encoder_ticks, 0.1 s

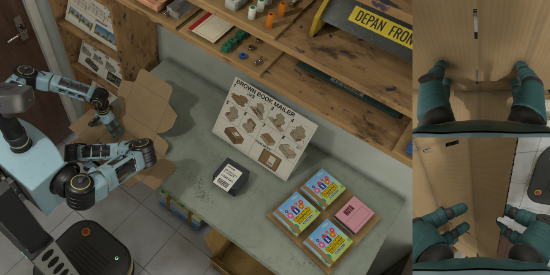R joints 76 8 -117 123 36 -92 -55, 313 9 25, 51 0 -86, -86 -1 -51, 40, tips 19 -28 112, 19 29 113, -19 29 113, -19 -28 112. L joints 74 36 -96 96 -105 76 153, 458 125 15, 0 0 -100, -1 100 0, 112, tips 19 66 131, 19 -67 131, -19 -67 131, -19 66 131. Torso joints 776. Base. Camera -183 -880 1541, 48 33 -82, 61 -79 4
2918,2142,718,3453,2462,1002,1421,40,19,-28,112,19,29,113,-19,29,113,-19,-28,112,2885,2453,958,3138,850,2916,3790,112,19,66,131,19,-67,131,-19,-67,131,-19,66,131,776,0,0,2048

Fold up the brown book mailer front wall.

2968,2190,802,3438,2575,1042,1321,40,19,-28,112,19,28,112,-19,28,112,-19,-28,112,2878,2446,953,3125,846,2911,3787,102,18,64,132,19,-65,132,-19,-65,132,-19,63,132,776,0,0,2048
